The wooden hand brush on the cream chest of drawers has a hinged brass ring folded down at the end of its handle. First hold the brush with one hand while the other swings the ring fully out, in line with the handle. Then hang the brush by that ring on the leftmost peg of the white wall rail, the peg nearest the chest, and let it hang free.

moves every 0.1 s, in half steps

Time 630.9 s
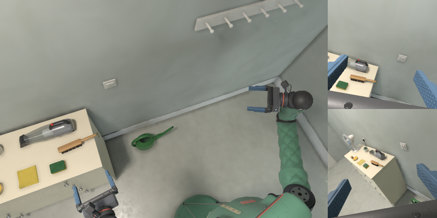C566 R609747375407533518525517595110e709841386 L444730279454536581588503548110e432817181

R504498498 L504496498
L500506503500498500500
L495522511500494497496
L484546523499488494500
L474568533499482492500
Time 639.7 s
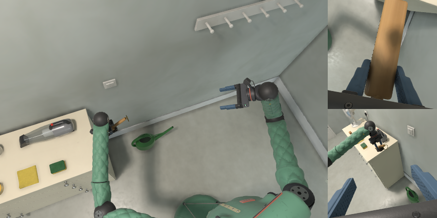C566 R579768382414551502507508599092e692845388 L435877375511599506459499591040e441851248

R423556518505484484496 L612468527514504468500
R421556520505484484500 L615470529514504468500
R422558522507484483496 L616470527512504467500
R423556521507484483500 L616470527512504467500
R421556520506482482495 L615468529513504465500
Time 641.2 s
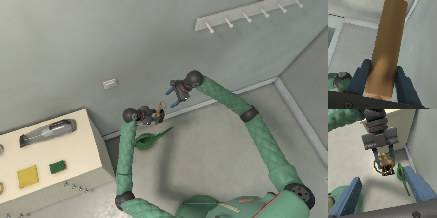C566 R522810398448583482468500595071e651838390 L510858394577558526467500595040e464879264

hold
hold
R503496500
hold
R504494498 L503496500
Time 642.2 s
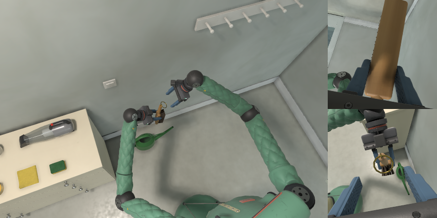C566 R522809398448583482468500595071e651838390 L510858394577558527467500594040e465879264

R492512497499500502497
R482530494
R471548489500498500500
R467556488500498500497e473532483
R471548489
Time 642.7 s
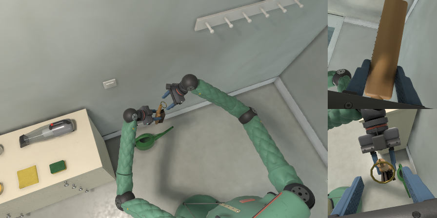C566 R516819396448583481467501594065e648843387 L510858394577558527467500594040e465879264

R483530490502500501497
R495512494
R502500497500502500497
hold
R503498500500500500497
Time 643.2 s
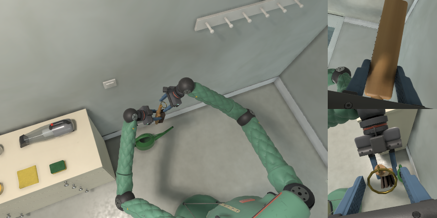C566 R513824395447583482468500595059e647845386 L510858394577558527467500594040e465879264

hold
R504496498500500500497
hold
R504496498500500500497
hold
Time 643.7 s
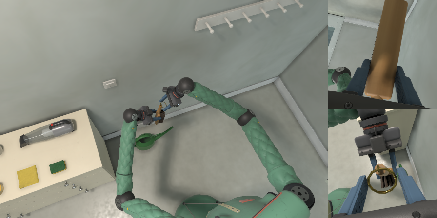C566 R513824395448583482467500595050e647845386 L510858394577558527467500594040e465879264

R504496498500500500497
hold
R504496498500500500497
hold
R501496498502500501497
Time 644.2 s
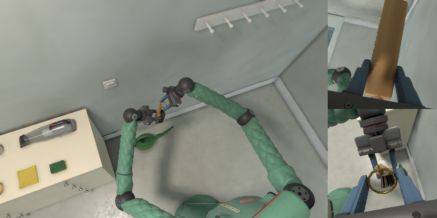C566 R513824395448583482467500595046e647845386 L510858394577558527467500594040e465879264

hold
R504494498500500500497
R507492500500500500497
R507486500499500502497
R508478499
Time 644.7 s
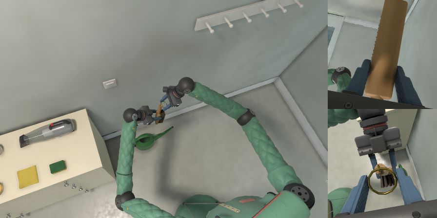C566 R514823395447583482467500595045e647845387 L510858394577558527467500594040e465879264

R506474499
R500474497
R494474495
R489476492
R486482492
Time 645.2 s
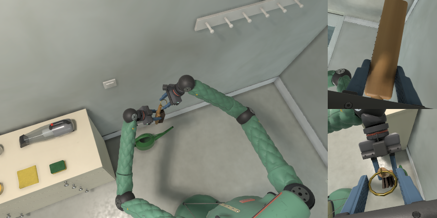C566 R512817395447583482467500595046e645841387 L510858394578557527467500594040e465879264

R486488492
R489492495
R492496494
R496498495
hold
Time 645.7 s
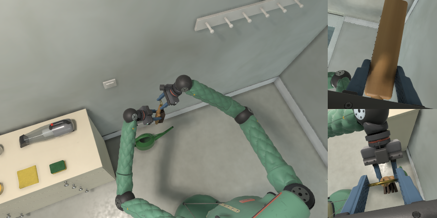C566 R509815394447583481467500595045e642839387 L510858394577557527467500594040e465879264

hold
R504498498500500500497
R504498498500500500497
R503498500500500500497
R501498498500500500497
hold
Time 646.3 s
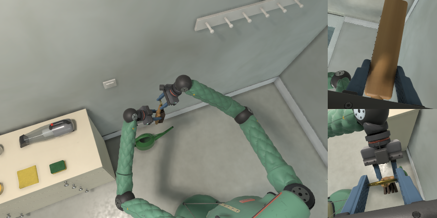C566 R508815394448583481467501595045e642839387 L510858394577558527467500594040e465879264

hold
R504496498
hold
R504498498502500501497 L504496498500500500535
R504498498502500501497
R504498498500500500500
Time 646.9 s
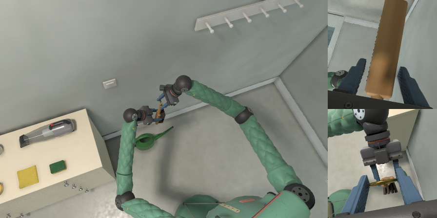C566 R509816394447583482467500595045e642839387 L511858394577558527467500594065e465879264

hold
hold
R504494498500500500497
R506494499500500500497e486504495 L501494498502500501504
R508492506500504500497 L492488494
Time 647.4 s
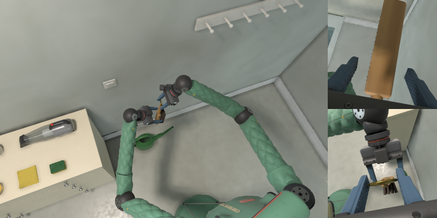C566 R509816394448583482468500595045e642839387 L510858394577558527467500595079e465879264

R513488512500508500497 L478478489500500500509e497492510
R522482521500512500497 L462466485e491484509
R528480530500514500497 L448454480500500500510e482476504
R533476539502518501497 L434446475e474468501
R541474545502524501497 L430444474500500500509e474466501
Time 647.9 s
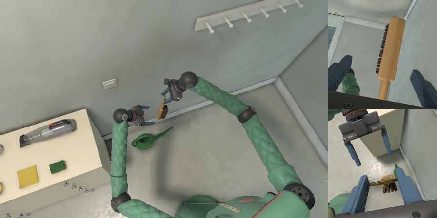C566 R515812402445583490481500598045e646838389 L496847389577558527467500594106e459874262

R548468552500528500500 L436446476e478466504
R556466563500530500500 L442450478500500500503e481468506
R561464566500532500500 L463466483
R565462570500534500500 L475476490
R564462571500536500500 L489486495
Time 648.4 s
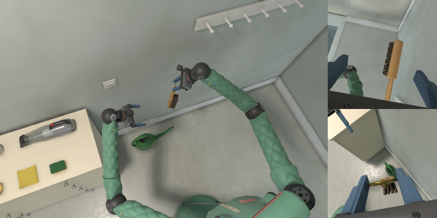C566 R530803420445583506511500599045e658833392 L484838385577557527467500594110e454867260

R564462571500536500500
R564462571502536501500e524480508
R564462571502536501500e520480507
R563464570500534500500e520476507
R565462570500534500500e519470509 L502496497
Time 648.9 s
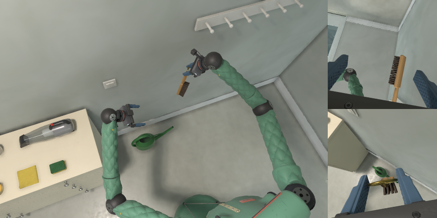C566 R546794441450583524543500590045e668826395 L483838385577557527467500595110e454867260

R568460569500536500500e517470507
R567462568500536500500 L504496498
R568462569500536500500
R567462568500536500500
R568462569500536500500
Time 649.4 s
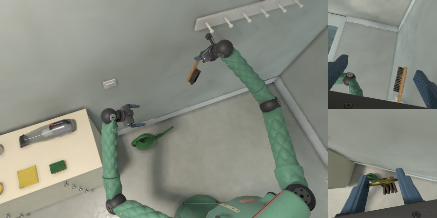C566 R564785460461583539571500570045e675818397 L483838385577557527467500595110e453867259

R565462567503534500500
R563464563503532500500e495474504
R558466557500530500500e490474503
R551472549500528500500
R545474543502524501500
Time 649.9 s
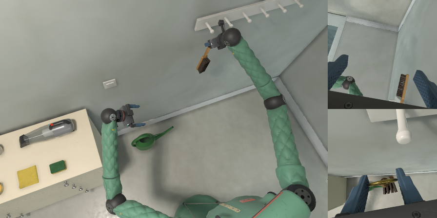C566 R579777477474583549588499547045e678809398 L483838385577557527467500595110e453867259

R540478537502520501500
R532482528500516500500
R523484519500512500497
R516488512500508500497
R509492504500504500497
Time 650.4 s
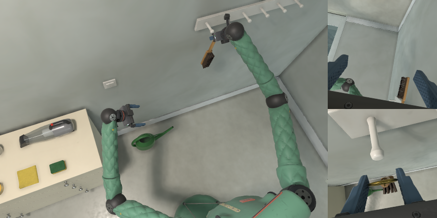C566 R585773483480583552593499537045e679804398 L483838385577557527467500595110e453867259

R507494500502500501497
R504496498502500501497
R504496498500500500497
R504496498500500500497
R505496496500500500497
R505498496500500500497
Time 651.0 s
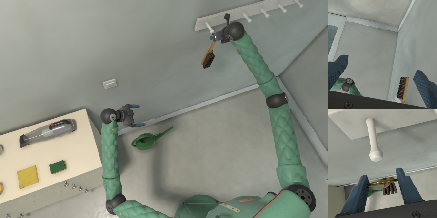C566 R585773484480583552593499537045e679804398 L483838385577557527467500595110e453867259

R504496498500500500497
R504496498500500500497
R502496497500500500497
R502496497502500501497
R504496498500500503497
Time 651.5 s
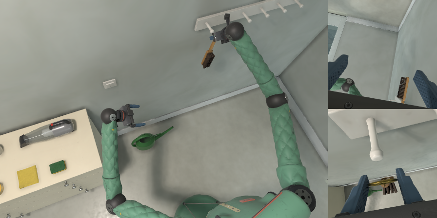C566 R585773483480583552593499537045e679804398 L483838385577557527467500595110e453867259

L505496496
R504496498500500500497
hold
L501496498
hold
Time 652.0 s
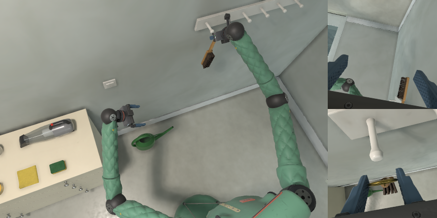C566 R585773484480583552593499537045e679804398 L483838385577557527467500595110e453867259

R502496501
R500498507
R498498513
R494500518
R491498523
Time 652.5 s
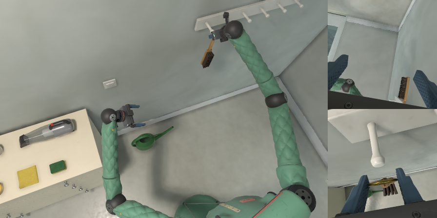C566 R584774487480583552593499537045e677803398 L483838385577557527467500595110e453867259

R490498527
R489498532
R488500533500500500497
R490502535500500500497
R492502531502500501497
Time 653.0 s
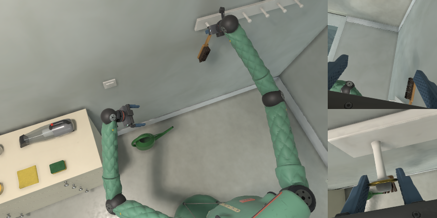C566 R580775496481584551593499536045e671799398 L483838385577557527467500595110e453867259

R492504524e460494498
R497508518e461498499
R499510514e464500499
R500506510500500500497e471498496
R500502503500500500497
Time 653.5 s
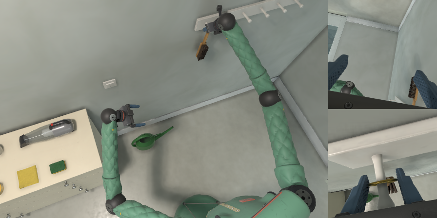C566 R577778502480583552593499537045e667799398 L483838385577557527467500595110e453867259

hold
hold
hold
R504496498500500500497
R504498498500500500523
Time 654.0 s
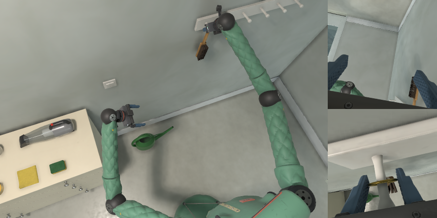C566 R577778502481583552593499536045e667799398 L483838385577557527467500595110e453867259

hold
hold
hold
hold
hold
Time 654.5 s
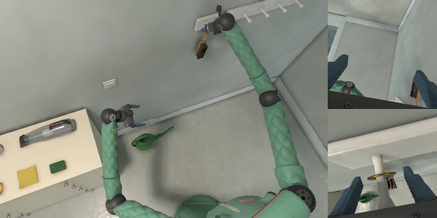C566 R577778502481583552593499536068e667799398 L483838385577557527467500595110e453867259

R505490494
R508476486
R514458471499500502504
R520444455
R527442438500500500516
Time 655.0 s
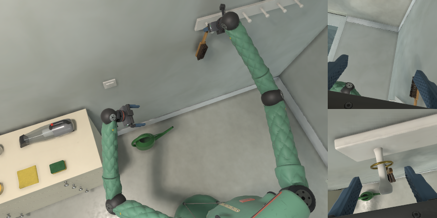C566 R580769495480583552593499536082e669796398 L483838385577557527467500595110e453867259

R534448423
R538460414500500500512e539502501
R539470409e557494497
R537476411499500502510e567478497 Le504498515
R537478415e569466493
